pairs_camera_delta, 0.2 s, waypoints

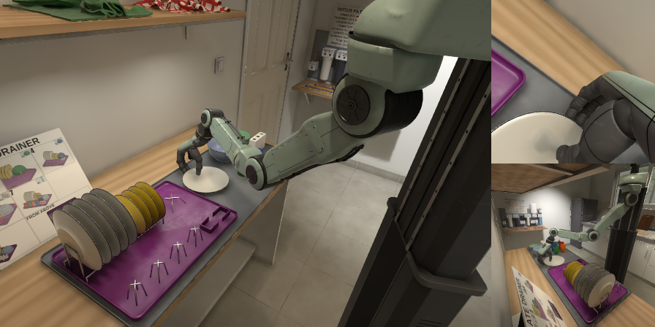R -222 27 1253, 6 89 45, -86 -18 47, 43, tips 19 26 149, 31 87 150, 8 87 150, -13 48 80. Base. Camera 726, 9 -85 -52

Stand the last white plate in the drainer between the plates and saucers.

position x=+13 y=+5 z=-5 rotation rx=-0.1 ry=+0.0 rz=-0.1 grip=-1 thumb thumb_x=+0 thumb_y=+0 thumb_z=+0 index index_x=+0 index_y=+0 index_z=+0 middle middle_x=+0 middle_y=+0 middle_z=+0 ring ring_x=+0 ring_y=+0 ring_z=+0 | base forward=+0 left=+0 turn_left=+0.0
